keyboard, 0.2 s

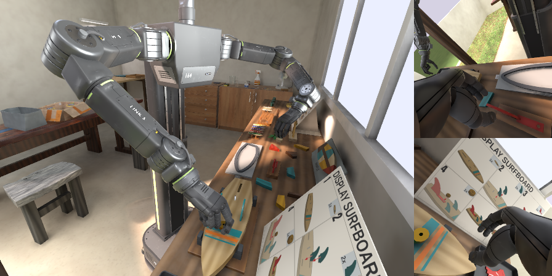R 27 374 362, 13 99 -7, 88 -15 -46, 35, tips 13 15 105, 20 63 106, 5 63 105, -9 34 55, -19 34 49. L 339 324 836, -2 100 5, 90 0 44, 30, tips 12 -18 104, 18 -61 106, 3 -61 106, -10 -61 102, -23 -63 92. Base. Camera 517, 1 39 92, 100 -2 0

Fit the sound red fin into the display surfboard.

R> d9 f1 w21 i1 q7 j3 L> a3 f7 s4 e12 x1
